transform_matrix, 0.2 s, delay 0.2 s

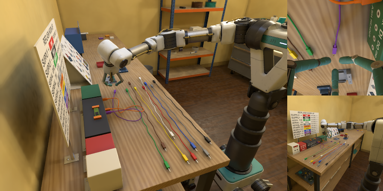R 698 -425 82, -11 -52 -85, 76 -59 27, 20, tips 0 -17 199, 14 8 199, -14 8 199. Base. Camera 836 505 567, -28 -80 -53, -94 33 0
matrix: 0.643 0.758 -0.107 0.698 0.615 -0.595 -0.518 -0.425 -0.457 0.268 -0.849 0.082; gripper: 0.020; thumb: 0.000 -0.017 0.199; index: 0.014 0.008 0.199; middle: -0.014 0.008 0.199
base: 0.000 0.000 0.000

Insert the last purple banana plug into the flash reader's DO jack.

matrix: 0.719 0.677 -0.159 0.694 0.543 -0.689 -0.480 -0.450 -0.434 0.259 -0.863 0.041
